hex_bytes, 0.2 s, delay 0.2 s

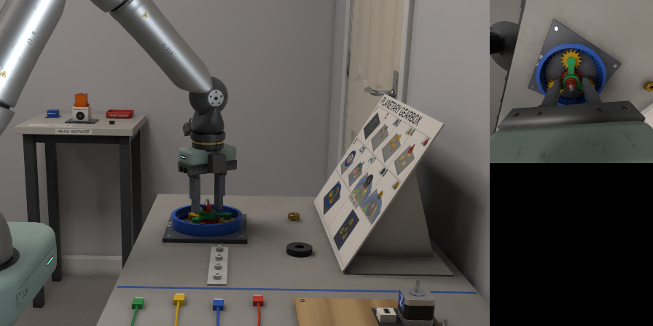R -69 369 1216, 0 100 0, 82 0 57, 43. Base. Camera 422, 0 22 97, 100 -2 0

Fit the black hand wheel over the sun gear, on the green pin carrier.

703868747801800700943800800800
